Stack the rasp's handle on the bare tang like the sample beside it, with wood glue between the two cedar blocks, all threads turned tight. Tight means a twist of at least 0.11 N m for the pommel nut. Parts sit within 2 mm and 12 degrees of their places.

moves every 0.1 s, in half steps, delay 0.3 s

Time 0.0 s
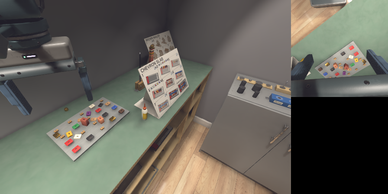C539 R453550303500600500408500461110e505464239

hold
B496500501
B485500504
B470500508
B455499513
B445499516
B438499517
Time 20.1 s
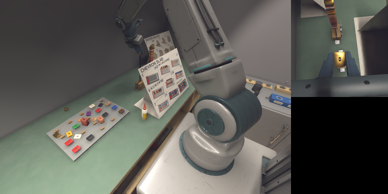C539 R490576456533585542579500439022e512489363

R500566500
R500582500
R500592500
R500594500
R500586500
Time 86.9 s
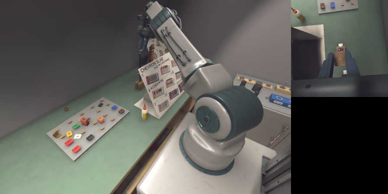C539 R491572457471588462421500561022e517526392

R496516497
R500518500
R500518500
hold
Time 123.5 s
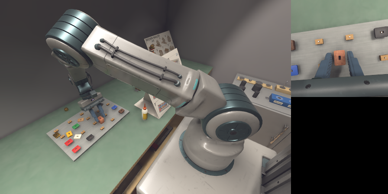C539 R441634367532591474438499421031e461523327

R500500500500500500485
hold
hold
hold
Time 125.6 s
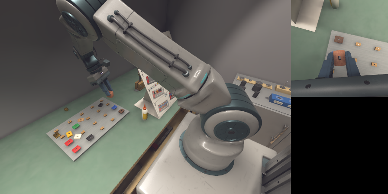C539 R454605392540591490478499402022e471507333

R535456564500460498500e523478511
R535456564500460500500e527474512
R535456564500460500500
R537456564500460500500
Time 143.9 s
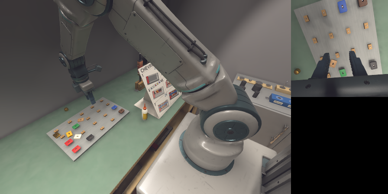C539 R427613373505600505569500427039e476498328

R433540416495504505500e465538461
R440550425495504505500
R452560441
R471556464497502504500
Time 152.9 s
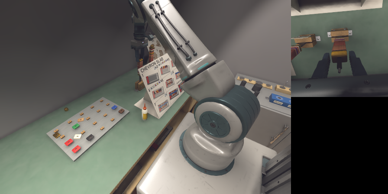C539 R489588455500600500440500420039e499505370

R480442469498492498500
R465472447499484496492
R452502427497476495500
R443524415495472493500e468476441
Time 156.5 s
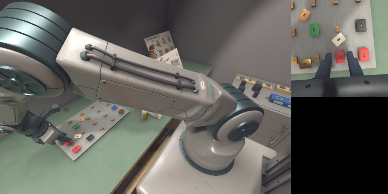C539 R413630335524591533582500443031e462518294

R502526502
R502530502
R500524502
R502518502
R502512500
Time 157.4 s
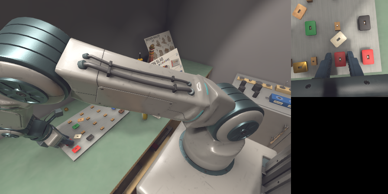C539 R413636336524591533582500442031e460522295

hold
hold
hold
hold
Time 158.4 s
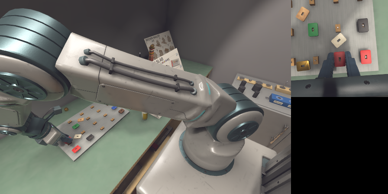C539 R414631336523591533582500443022e461520294

R558448587e531448541
R560454591e530452543
R560456591500502500500e528458542
R558456591
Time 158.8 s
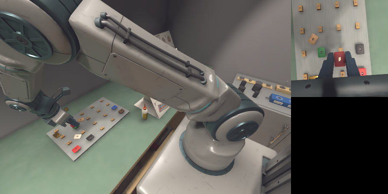C539 R424616352523591533582500443022e469505301

R558456591
R560456591
R560456591
R560456589500502498500
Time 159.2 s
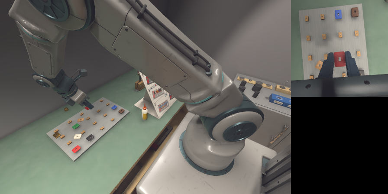C539 R435607370523592533581500442022e475496311

R558456591
R560456591e529480540
R560458591502502500500
R558456589
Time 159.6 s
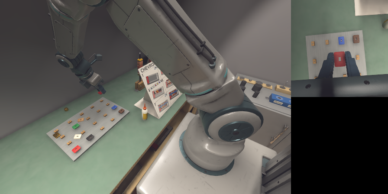C539 R446599387524591533581499441022e480491318

R558458589
R558456591
R560458591500502500500
R560456589
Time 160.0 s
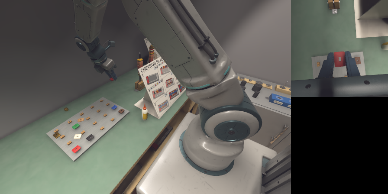C539 R459590408524591533581500441022e488487329

R560456589e524500544
R558456589
R558458591
R558458589
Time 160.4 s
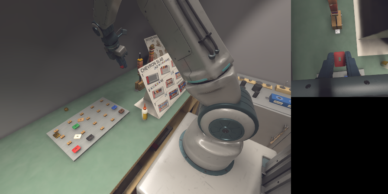C539 R470582424524591532580500440022e493486337

R555462582
R547472571502502500500
R531492549
R516508527
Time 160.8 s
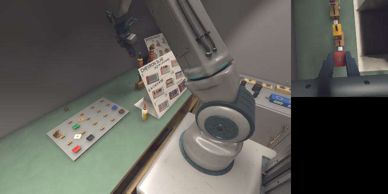C539 R481573442524591532580500440022e498486347

R507510509
R502506502
hold
hold
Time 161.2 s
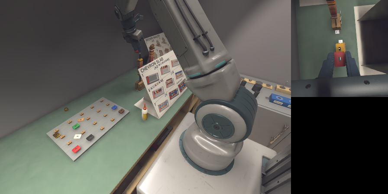C539 R487572451525591533579500439022e501489354

R509500509
R515502520
R519506523498500500500
R514510518
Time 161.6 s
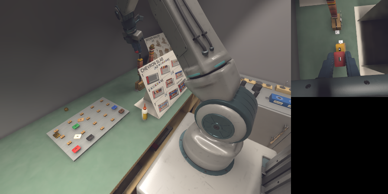C539 R487572452525591533579500439022e501489354

R507512509
R502514502
R500518500
R498518498
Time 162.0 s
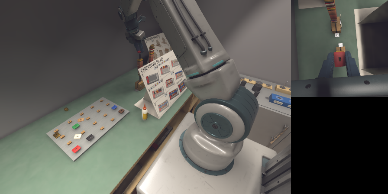C539 R491574456525591532579500439022e502491358

R500512500
hold
hold
hold
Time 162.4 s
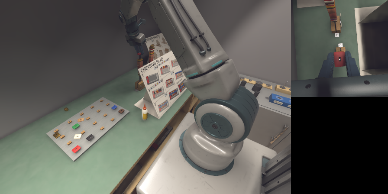C539 R490577456525591532579500439022e501492358

R500514500
R500530500e486512502
R500536500
R500530500
R500522500
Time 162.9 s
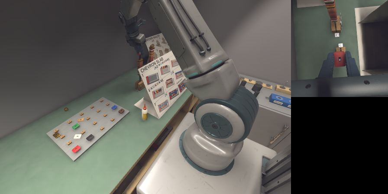C539 R491579456525591532579500439022e500493359

R500514500
R500506500
hold
hold
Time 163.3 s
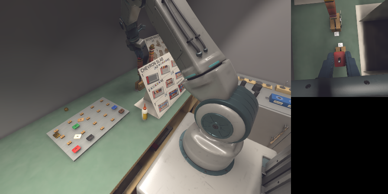C539 R490585456525591532579500439022e498495360

R500504500500500500510
R500504500500500500509
hold
hold
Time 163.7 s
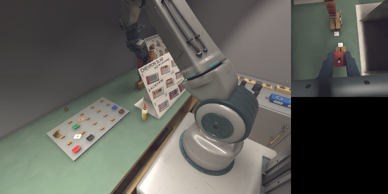C539 R490585456525591532579500439022e498495360

R499496496
R488490484
R473486466
R450488442500502502500
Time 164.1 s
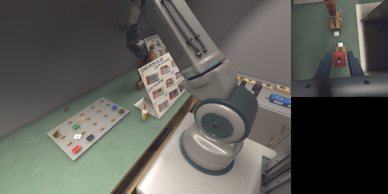C539 R490586456525591532579500439032e498495360

R434496424497506504500
R423514416493512505500
R421528414491514507500
R421542416491516507500
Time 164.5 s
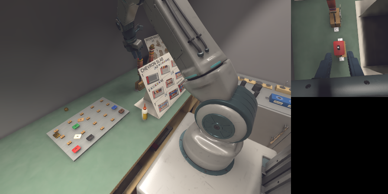C539 R483583447524592532579501439031e496492352

R423546418491518509500e463516473
R423548418490518511500e463518475
R423548418490518511500
R423548418490518511500
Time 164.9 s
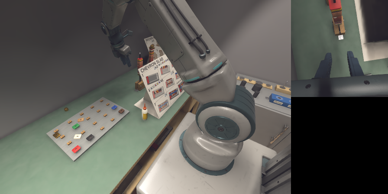C539 R468589430523594524572500431031e489493346

R423548418490518511500
R422548420490518511500
R421546418490520513500
R421548418492520513500e467526475
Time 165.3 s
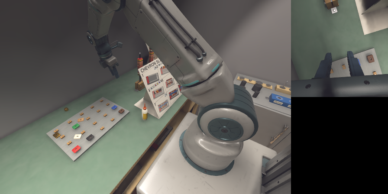C539 R454598415519597517564500423031e484496342

R421548418492518513500e465526473
R422548420492518511500
R422546420494518511500
R424550421494516511500
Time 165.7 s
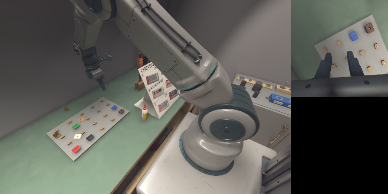C539 R438608398513599508552500415031e478500338

R426552421494514511500
R435560434496514512500
R449566446497512510500
R472560470
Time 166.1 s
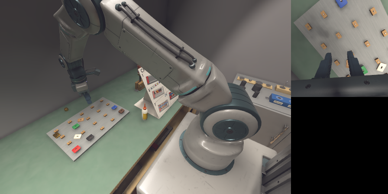C539 R422618381506600502542500409031e471507333

R488542488
R498520498
R500506500
hold
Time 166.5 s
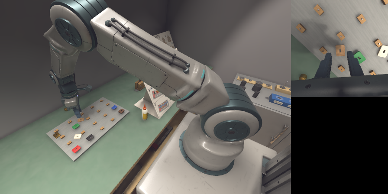C539 R412631370501600500534500406031e465516330

hold
R498512500500502500500e495510495
R498524500e490520497
R496530499
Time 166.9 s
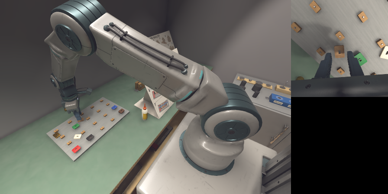C539 R411633370500600500534500406031e465517331

R498524500
R500516500
R500510500
hold
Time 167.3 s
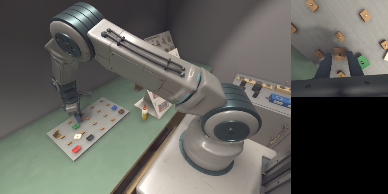C539 R411638370501600500533500406031e463520330

hold
R502500500500500500484
hold
hold
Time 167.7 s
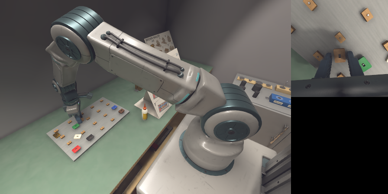C539 R411639370500600500533500406031e463521331

R500500500
hold
R500500500500500500490
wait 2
R500482500
R504460503
R516434516500498500500
R532420533500496500500
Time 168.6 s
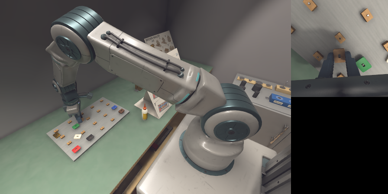C539 R411638370501600500533500406022e463521331

R549420553500492500500
R561428565500488500500
R569438570498486500500e546452533
R573444573500484500500
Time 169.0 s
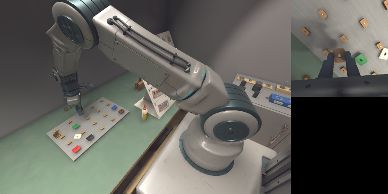C539 R416624376500600500536500407022e469510333

R572448575500484498500
R572446577500484498500
R572446575500482500500
R572446575500482500500
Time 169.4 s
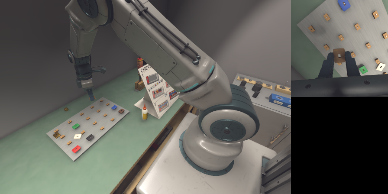C539 R431612391500600500546500411022e479500340

R572446575500482500500
R570448577500482498500e540480530
R572448575500482500500e540482528
R573446573500482500500
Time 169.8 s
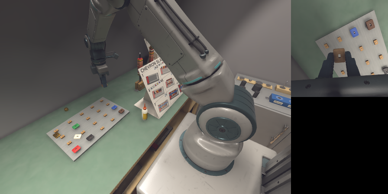C539 R445601406500600500557500418022e489494348

R572446575500484500500
R570446575500484498500
R570448575500484498500
R572446575502484500500
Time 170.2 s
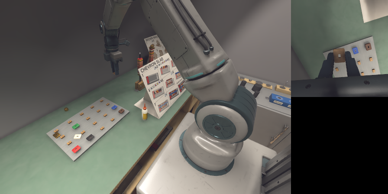C539 R460590422500600500567500426022e498491354

R572446575502484500500
R570448575500486500500
R563456567500488500500
R554466558500490500500
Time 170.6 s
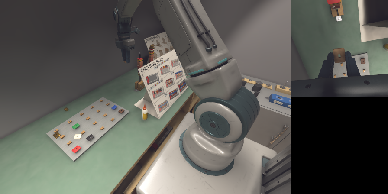C539 R472580435500600500574500433022e504490359

R539486540
R521504523e500512514
R507510509
hold
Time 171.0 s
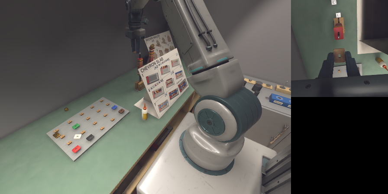C539 R485572449500600500579500439022e512493368

hold
hold
R507502509
R514504516
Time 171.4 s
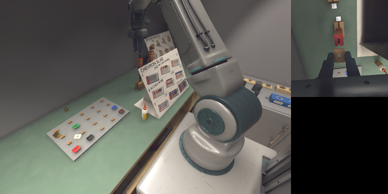C539 R486573450500600500579500439022e512494368

R518506519
R512508516
R505512507
R502516502
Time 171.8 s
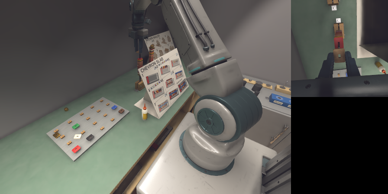C539 R488574452500600500579500439022e512495370

R500518500
R500518500
hold
R500504500
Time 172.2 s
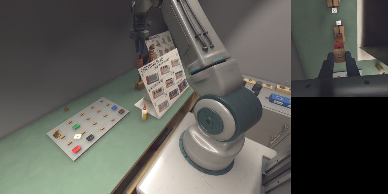C539 R489577454500600500579500439022e512496372

hold
hold
R500512500
R500526500
R500532500500498500500
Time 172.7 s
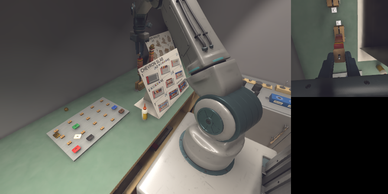C539 R489578454500600500579500439022e512497372

R500526500
R502518500
R502512500
R500508500
